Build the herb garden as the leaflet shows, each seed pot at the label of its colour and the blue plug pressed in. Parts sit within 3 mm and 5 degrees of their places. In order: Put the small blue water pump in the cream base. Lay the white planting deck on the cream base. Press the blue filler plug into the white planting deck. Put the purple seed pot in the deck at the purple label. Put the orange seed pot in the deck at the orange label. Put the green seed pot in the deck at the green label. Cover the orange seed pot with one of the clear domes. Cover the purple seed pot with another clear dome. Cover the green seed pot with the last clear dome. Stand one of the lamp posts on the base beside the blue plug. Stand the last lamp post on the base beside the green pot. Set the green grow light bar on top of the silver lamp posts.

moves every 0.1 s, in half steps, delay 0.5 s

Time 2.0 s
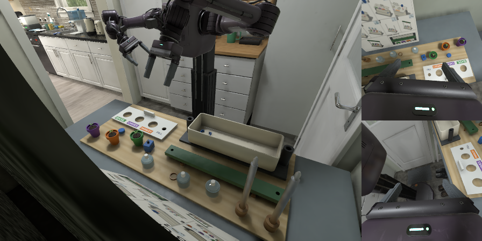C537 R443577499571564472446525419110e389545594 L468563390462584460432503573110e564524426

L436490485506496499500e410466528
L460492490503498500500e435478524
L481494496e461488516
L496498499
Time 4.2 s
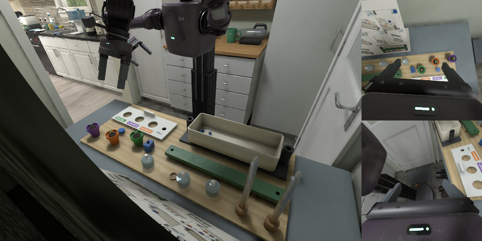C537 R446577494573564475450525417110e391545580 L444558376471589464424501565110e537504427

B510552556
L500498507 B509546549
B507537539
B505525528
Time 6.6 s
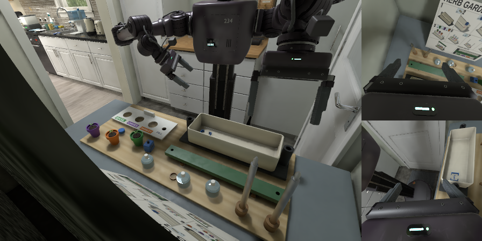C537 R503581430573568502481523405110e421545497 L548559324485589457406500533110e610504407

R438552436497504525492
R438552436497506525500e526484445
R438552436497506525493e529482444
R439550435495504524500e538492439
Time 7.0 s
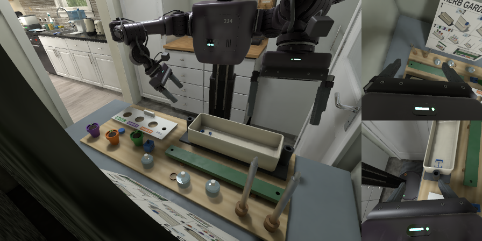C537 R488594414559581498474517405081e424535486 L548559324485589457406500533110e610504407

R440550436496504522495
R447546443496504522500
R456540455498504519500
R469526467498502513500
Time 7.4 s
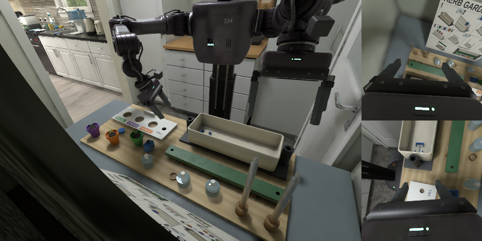C537 R476605401545589496469511406072e428533477 L548559324485589457406500533110e611503407

R483516480497502508500
R490508493
R497502500499500502497
R502498504499500502497
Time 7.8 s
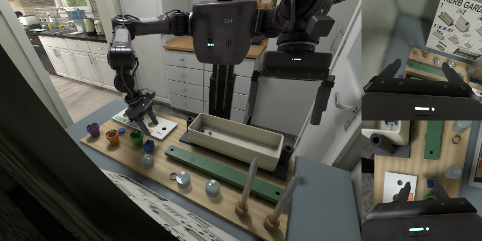C537 R462616387530595492465503406060e435532466 L548559323485589457406500533110e611503407

R503498502
hold
hold
hold
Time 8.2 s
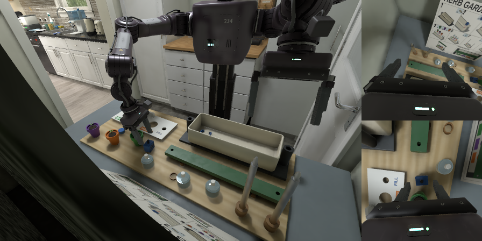C537 R457620381523597491464500407060e439533461 L548559324485589457406500533110e611503407

hold
hold
R504498505
hold
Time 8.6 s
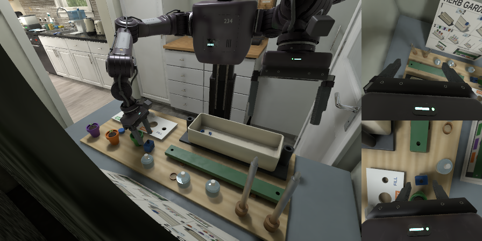C537 R457620381522597491464499407057e439533461 L548559324485589457406500533110e611503407

R502496504
hold
R502498504
hold
R500506503
R502518501501502498500
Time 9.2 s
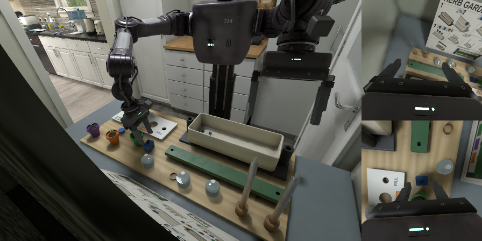C537 R457620382522597491464499407057e439533461 L548559324485589457406500533110e611503407

R506530499
R507540500
R504540501
R504530501
R503518502
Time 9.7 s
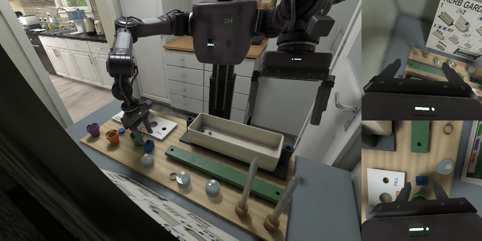C537 R457621382522597491464499407057e439534461 L548559324485589457406500533110e611503407

R502506504
hold
hold
R500498503502500501460
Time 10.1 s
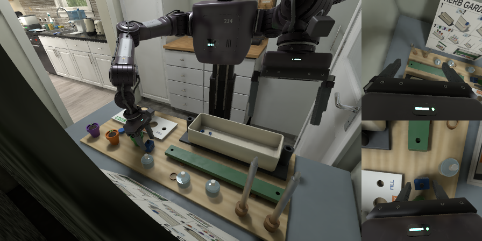C537 R458630381523597491463500407057e441538459 L548559323485589457406500533110e611503407

R500498503502500501460
R502498501500500500460
hold
R502498504500500500460
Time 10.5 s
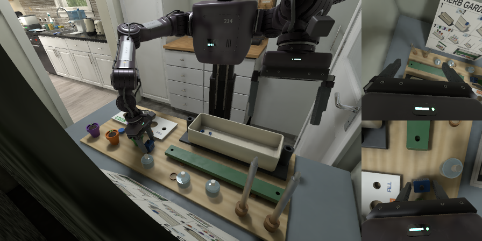C537 R458631381523597491463500407057e441539459 L548559324485589457406500533110e611503407

R502498504500500500460
hold
hold
R500490503
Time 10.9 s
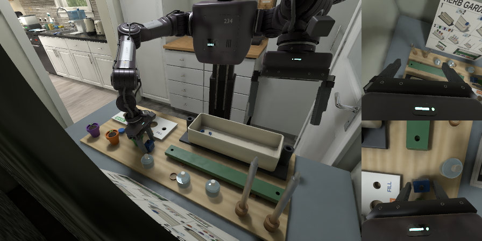C537 R458631381523597492463501407044e441539458 L548559323485589457406500533110e611503407

R500476503
R509460504500506500500
R521450508500516500500
R533450509500526500500
R540458510500532500500
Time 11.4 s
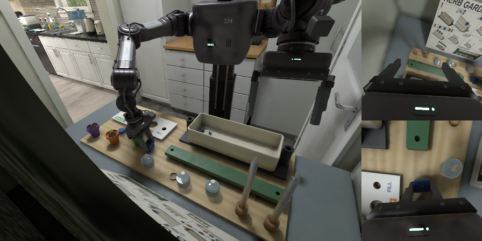C537 R458631381523597492463501407039e441539459 L548559324485589457406500533110e611503407

R543466512500536500500
R544468511500536500500
R544468511500536500500
R544468511500536500500
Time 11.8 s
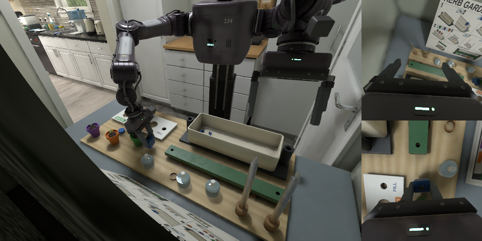C537 R461623382522597490455501410039e438535462 L548559324485589457406500533110e611503407

R544470511500536500500
R546472512500536500500e505492494
R545474513500536500500e510478490
R543474512500536500500e512480487
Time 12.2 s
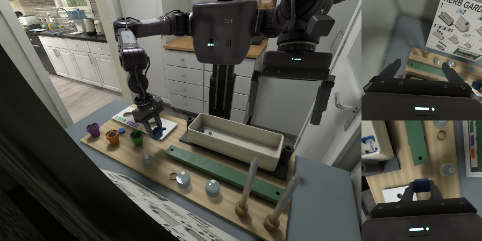C537 R471615383518597484433500426039e436534465 L548559324485589457406500533110e611503407

R543478512500536500500e519482482
R544482511500536500500e519480482
R543486512500536500500e524474478
R543486512501536498500e527470477
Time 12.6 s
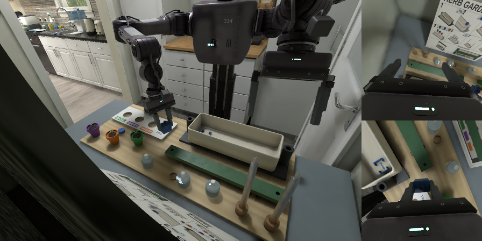C537 R480609385513597480415500447039e437531464 L548559324485589457406500533110e611504407

R543488512500536500500e531474475
R543490512500536500500e533474475
R542494514500536500500e540472473
R542496514500536500500e542472474
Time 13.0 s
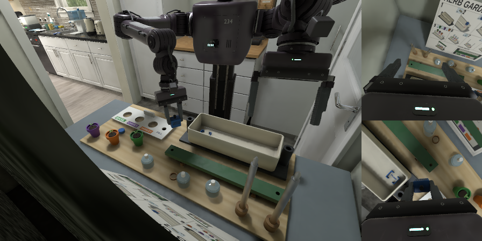C537 R490605387507597477404500472039e440526461 L548559324485589457406500533110e611503407

R543498512500538500500e545474473
R542498514500538500500e546476475
R542502514500536500500e552478474
R544510515500536500500e555484473
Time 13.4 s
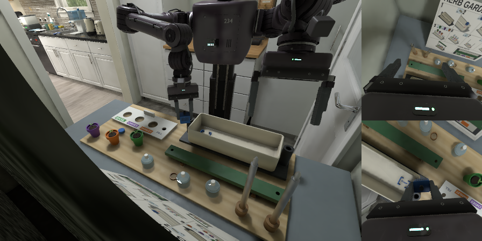C537 R499603390501597476400500499039e448520456 L548559324485589457406500533110e611504407

R540522513498534499500e555486476
R533540512500530500500e555496476
R523552509500522500500e541518475
R511562506e524534478
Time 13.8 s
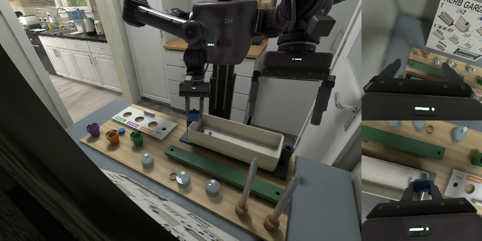C537 R509603392494597477404500527039e458514450 L548559323485589457406500533110e611503407

R502556504
R498540503
R498522503e498528493
R499508504500502500500
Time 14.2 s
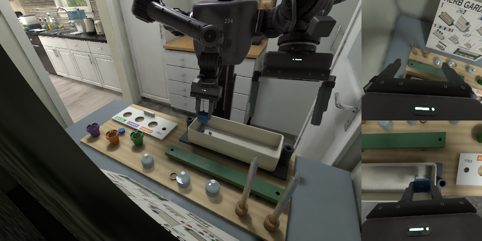C537 R517610394488597479413500549039e469514445 L549559324485589457406500533110e611504407

hold
R500498503
hold
R499502502
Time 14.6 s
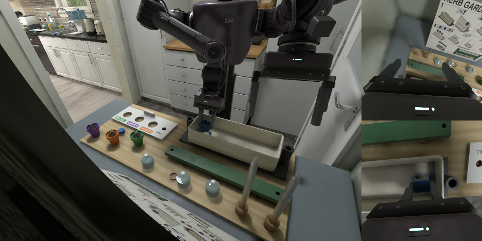C537 R518621394488597479414500551039e470520443 L548559323485589457406500533110e610503407

R496508499
R494514498
R497516500
R500514503
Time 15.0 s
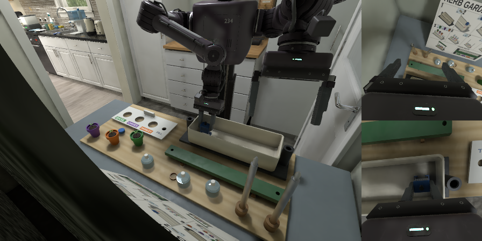C537 R518622394488597479414500552039e470521442 L549559324485589457406500533110e611503407

R500512503
R499508504
R498504503
hold
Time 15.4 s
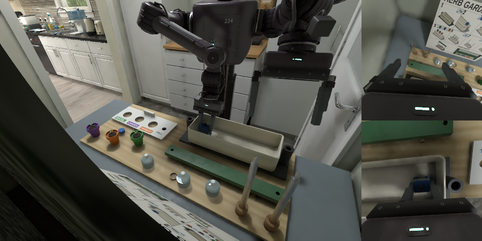C537 R517624394488597479414500552039e470522442 L548559323485589457406500533110e611503407

hold
hold
hold
hold
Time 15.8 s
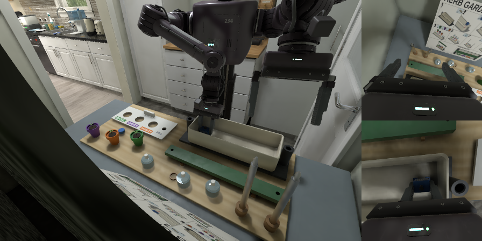C537 R518627394488597479414500552039e470524441 L548559323485589457406500533110e611503407

R496498502
hold
hold
R498500503500500500513
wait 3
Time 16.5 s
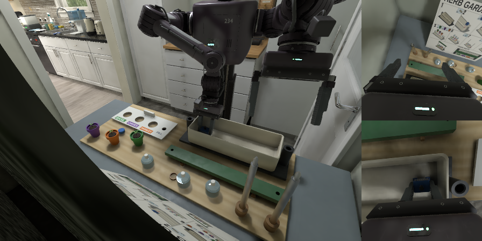C537 R517627394488597479414500552039e470524442 L549559323485589457406500533110e611503407

R500496503
R500482503
R501464506
R500444507
R498430509498502499497
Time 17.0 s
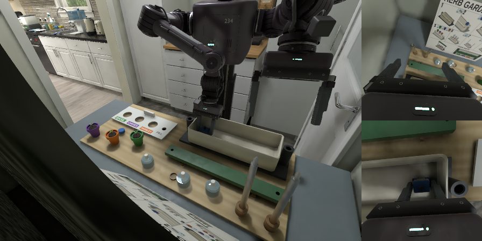C537 R517627394488597480414500552052e470524442 L548559324485589457406500533110e611503407

R485430516498510499500e488454519
R469440525500522500500e489446524
R455462531500530500500e483462522
R449484535499534502495e477478521
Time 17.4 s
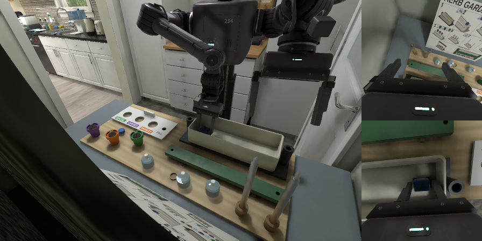C537 R517622394488597480414500551052e469520443 L548559323485589457406500533110e611503407

R445496537499536502500e478482519
R445498537502536501497e485476521
R445498537502536501500e480482520
R447498535499536502497e471496519
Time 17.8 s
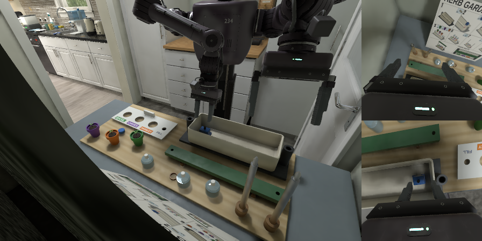C537 R513608398486597480421501561049e465510448 L548559324485589457406500533110e611503407

R447502535499534502500e468504519
R445504537499534502500e471504519
R445504537499536502500e480490520
R448506536500536500497e482488521
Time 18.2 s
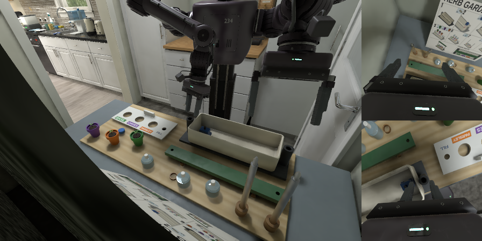C537 R503607404481597484437500578041e461506452 L548559323485589457406500533110e610504407

R448508536502536501500e478500519
R448510536502536501500
R447512538500536503500
R448514536499534502500
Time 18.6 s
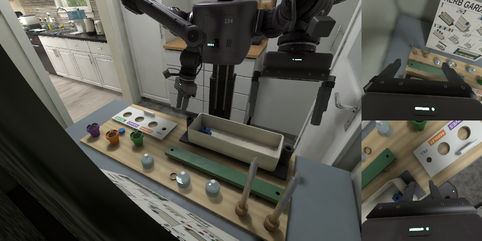C537 R489608412476596490464501593038e454504458 L548559323485589457406500533110e611503407

R448516536499534502500
R447518538502536501500
R448520536502536501500e475514521
R449520535500536503500
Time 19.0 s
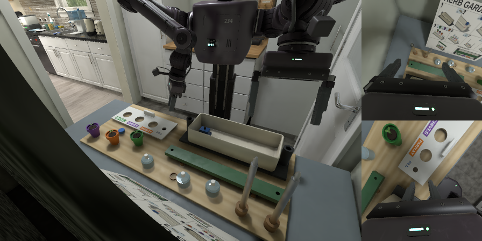C537 R478610420473596497491500600035e447505463 L548559324485589457406500533110e611504407

R451518536499536502500
R451518536500534500500
R455518534502530501500
R464514528502526501500
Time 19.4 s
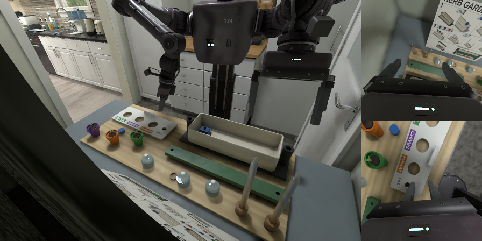C537 R466614428473596505518500598035e440508469 L548559324485589457406500533110e611504407

R476510519502520501500
R485506514499512502500
R494502508
R500498503500502500500
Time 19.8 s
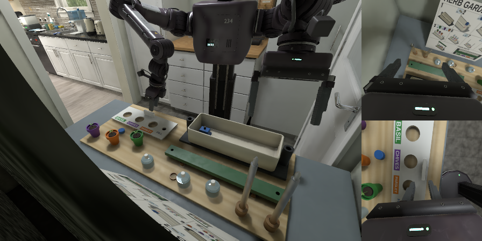C537 R455618435474596512543500590035e434512475 L548559324485589457406500533110e611504407

hold
hold
hold
hold
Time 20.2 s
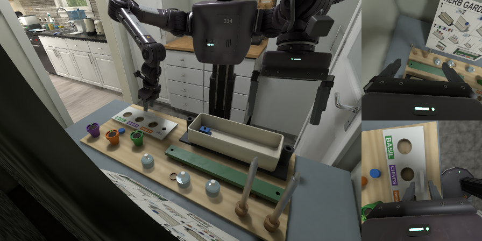C537 R450621439475596516554500584035e432514478 L548559324485589457406500533110e610504407

hold
R502498501
hold
hold
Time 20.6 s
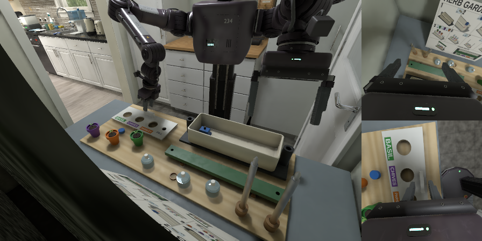C537 R450621438476596516555500584035e432514478 L548559324485589457406500533110e610504407

hold
R500510503
R499524504e506506485
R499534504e506512482
R498538503
R496534505
R499524504
R500510503
hold
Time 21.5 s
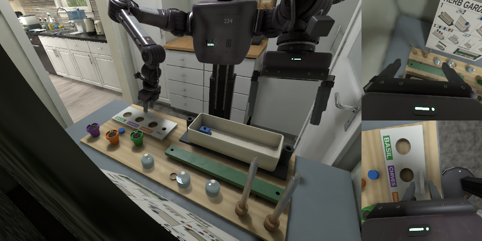C537 R450623439476596516555500584035e432515477 L548559324485589457406500533110e610504407

hold
R502498501500498500465
hold
hold
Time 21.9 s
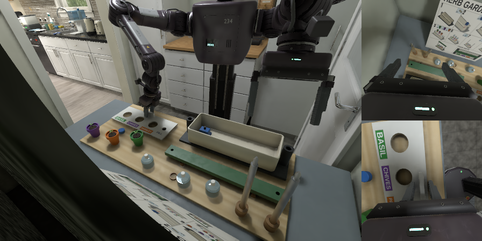C537 R449631439476596516555500584035e432518475 L548559324485589457406500533110e610504407

hold
hold
hold
R500496503
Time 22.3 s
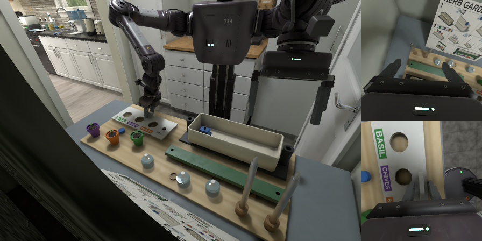C537 R449631439475596516554500584031e432518475 L548559324485589457406500533110e610504407

R500482503
R502462501
R507438498499496502500
R512418494499490502500
R517404488499484502500e512450514
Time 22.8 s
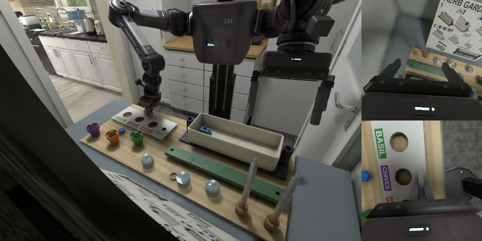C537 R449631439475596516554500584012e432518475 L548559324485589457406500533110e610504407

R523404482500478500500e524438508
R529426477500470500500e534440495
R532452474499466502500e532458487
R531474471499464502500e528476479
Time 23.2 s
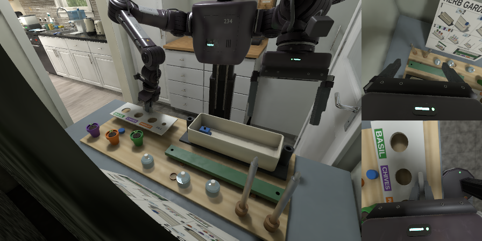C537 R450621439475596515552500585012e432515477 L548559324485589457406500533110e610504407

R533488472500464500500e523488475
R533496472500464500500e522492474
R534498471498466499500e522494474
R536498472497466500500
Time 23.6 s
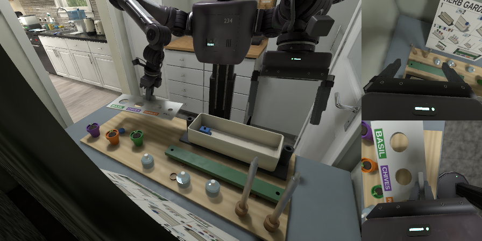C537 R456603433472596509531500595012e438501479 L548559324485589457406500533110e610503407

R536498472497464500500
R535498473498464499500
R533496472498464499500
R534496471499464502500
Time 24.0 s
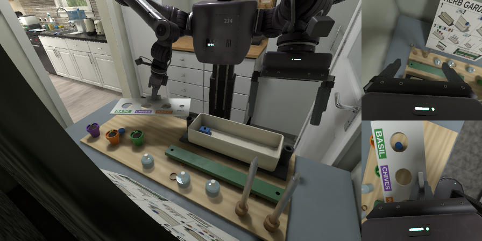C537 R463602426471596502504499600012e442498475 L548559324485589457406500533110e610503407

R536496472499464502500e514506478
R536498472498464499500e512508481
R535498473498466499500
R535496473498466499500
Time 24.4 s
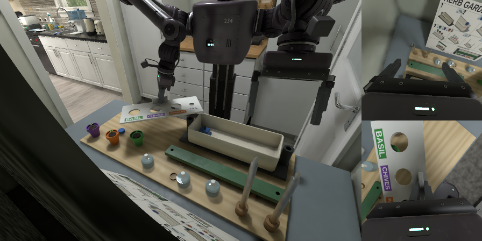C537 R470602421472596494480500598012e445498471 L548559324485589457406500533110e611503407

R536496472498464499500
R535496473498464499500
R535498473497464500500
R535498473497464500500
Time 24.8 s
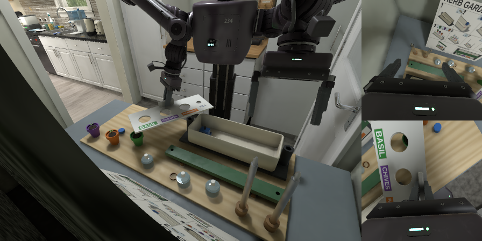C537 R477602414474596486453500588012e449498467 L548559323485589457406500533110e611503407

R537496473500464500500
R536496475500464500500e521498485
R536498475498466499500e518498489
R536496475498466499500
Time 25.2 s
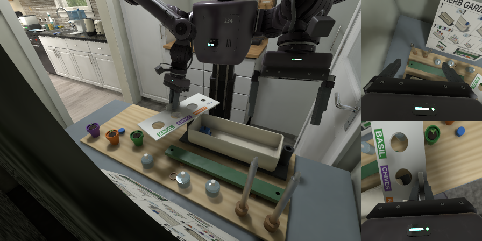C537 R486602407479595479428500570012e452498464 L548559324485589457406500533110e611503407

R536496475498464499500
R536496475498464499500
R535498473498464499500
R536498475498464499500
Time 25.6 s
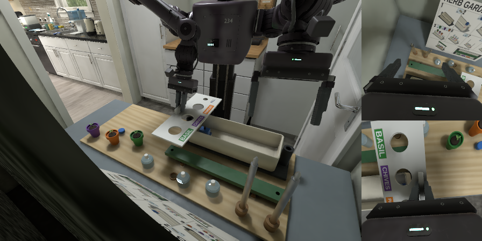C537 R494602400486595474412500547012e456497461 L548559323485589457406500533110e611504407

R535496476500464500500
R535496476500464500500
R536496475500466497500
R536496475500466497500e522504484
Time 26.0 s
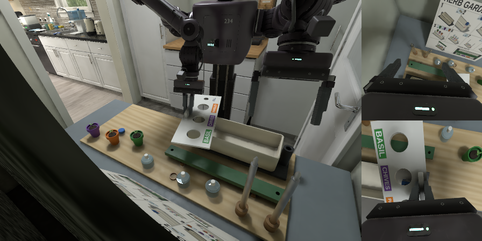C537 R502602394493595471402500521012e459498459 L548559324485589457406500533110e611504407

R535496476498464499500
R535496476498464499500
R535498479500466500500
R534498478498464499500
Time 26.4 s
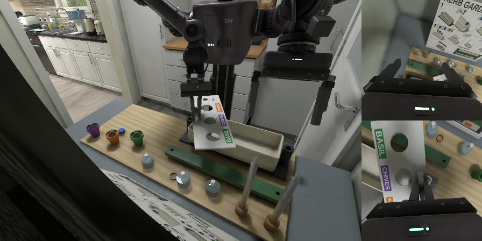C537 R510602388502596471400500493012e463499456 L548559323485589457406500533110e611504407

R535496476498464499500
R534496478501466498500
R535496479501466498500
R534496478498464499500
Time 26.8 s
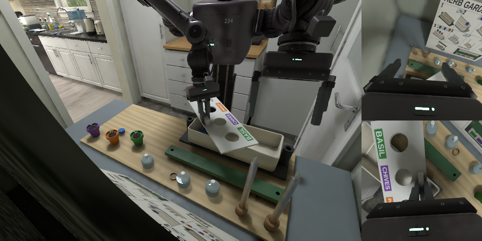C537 R518602382509596472406500466012e468499452 L548559323485589457406500533110e611503407

R534496478498464499500
R534496478498466499500
R534498478500466500500
R529504481500468500500e532532477
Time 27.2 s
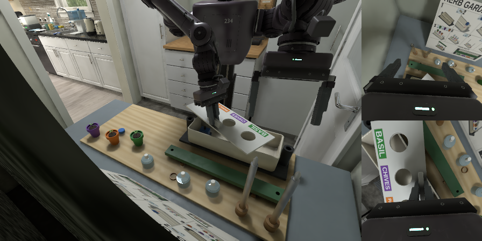C537 R526602376517596476419500442012e474501449 L548559323485589457406500533110e611503407

R524510485501474498500e522540477
R513518492500486497500e514536481
R504522501e505528486
R499514504500500500500e503522490
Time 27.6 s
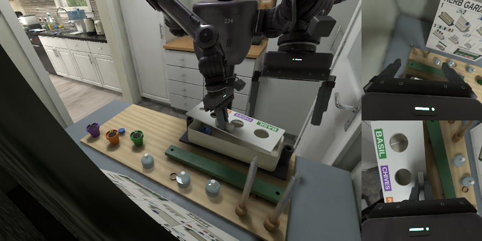C537 R533602371522595480435499424012e479503446 L548559323485589457406500533110e611503407

hold
hold
hold
hold
